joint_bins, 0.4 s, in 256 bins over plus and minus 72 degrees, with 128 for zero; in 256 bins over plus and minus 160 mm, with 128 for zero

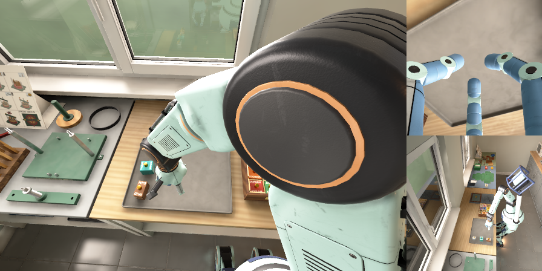R joints -49 24 117 -12 35 24, 268 323 106, 0 -1 -100, 83 56 0, 29, tips 0 -23 147, 19 12 147, -20 11 146. Torso joints 270. Base. Head 3 54. Camera 46 214 709, 58 3 -81, 5 -100 0

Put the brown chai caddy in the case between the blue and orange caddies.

114 145 98 129 142 113 53 128 128 128 128 128 128 128 128 128 128 128 128 128 128 128
